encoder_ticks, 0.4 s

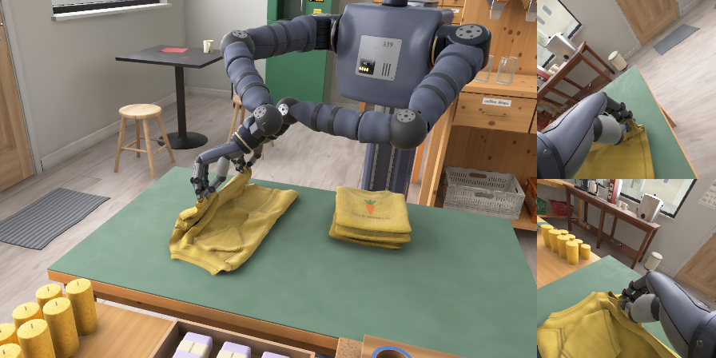R joints 87 16 -111 74 42 -78 134, 700 -129 111, 35 6 -93, 56 -81 16, 0, tips 18 50 120, 23 60 127, 4 51 123, -13 49 122, -28 51 109. L joints 61 -2 -89 86 43 -53 29, 430 -226 60, 3 -5 -100, -44 90 -6, 0, tips 13 -50 120, 25 -54 125, 4 -57 127, -12 -47 121, -27 -51 109. Torso joints 695. Base. Camera 1354 510 583, -74 -52 -43, -59 80 3
3033,2229,782,2887,2530,1160,3572,0,18,50,120,23,60,127,4,51,123,-13,49,122,-28,51,109,2746,2025,1039,3022,2532,1441,2383,0,13,-50,120,25,-54,125,4,-57,127,-12,-47,121,-27,-51,109,695,0,0,2048

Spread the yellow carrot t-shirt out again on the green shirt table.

3015,2162,738,2847,2507,1140,3562,0,20,73,107,20,36,116,5,45,120,-13,49,122,-28,51,109,2719,2061,1035,3054,2488,1478,2393,0,19,-71,107,20,-37,117,5,-44,120,-12,-46,120,-28,-51,110,697,0,0,2048
